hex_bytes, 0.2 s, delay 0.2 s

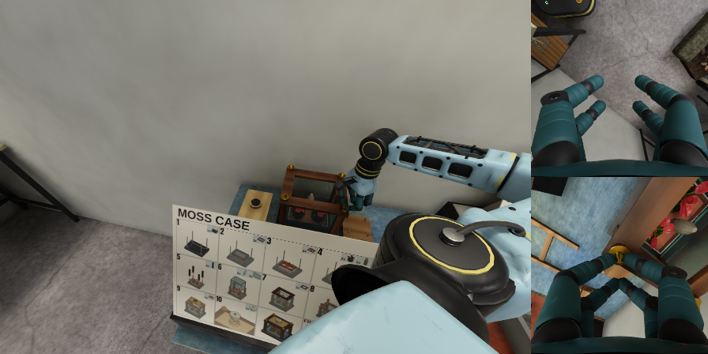R 269 491 390, 0 100 1, -39 -1 92, 9, tips 18 -12 129, 19 12 129, -19 4 131, -19 -6 130. L -552 403 -20, 0 100 1, -84 0 -55, 36, tips 19 26 131, 19 -26 131, -19 -26 131, -19 26 131. Base. Head -39 44. Camera 699, 0 69 72, 100 0 0

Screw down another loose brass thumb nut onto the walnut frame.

8137B88008077F5AFDFFF800800800800800800800800800800800800805804800800800800AE8800800800800800800800800800800800800800800800800800
